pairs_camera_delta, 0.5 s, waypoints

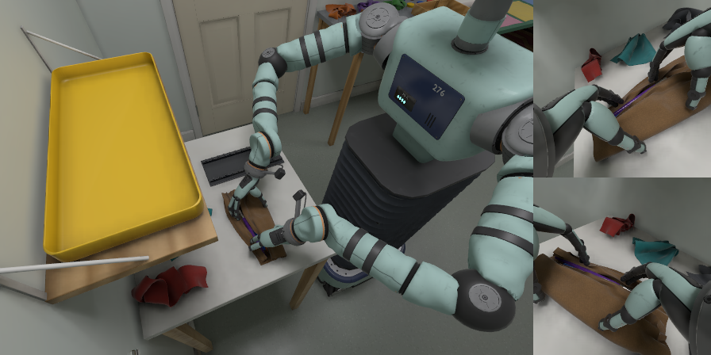R -45 97 782, 24 80 55, -91 38 -16, 75, tips 12 -3 104, 18 82 105, 3 86 105. L 2 163 736, -11 23 97, 91 -36 19, 76, tips 13 4 105, 18 -83 106, 3 -87 105. Base. Camera 709, 3 -59 -80

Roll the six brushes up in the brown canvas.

R: position x=+2 y=+0 z=+2 grip=+6 thumb thumb_x=+0 thumb_y=-2 thumb_z=+0 index index_x=+0 index_y=+3 index_z=+0 middle middle_x=-1 middle_y=+3 middle_z=+0 | L: position x=+2 y=+0 z=+2 rotation rx=+0.0 ry=+0.1 rz=-0.1 grip=+5 thumb thumb_x=+0 thumb_y=+2 thumb_z=+0 index index_x=+0 index_y=-2 index_z=+0 middle middle_x=-1 middle_y=-1 middle_z=+0
